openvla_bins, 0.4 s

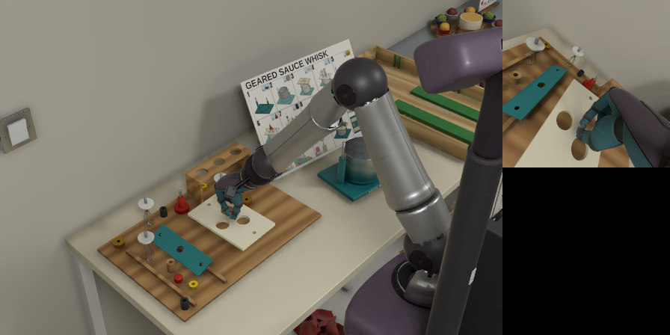R -53 112 1692, 2 79 62, -76 -39 52, 0, tips 15 35 125, 16 54 125, 6 44 67, -10 41 60, -22 40 54. Base. Camera 1248, -1 -79 -62

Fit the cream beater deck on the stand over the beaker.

156 88 124 129 135 133 0 128 128 128 128 128 128 128 128 128 128 128 128 128 128 128 128 128 128
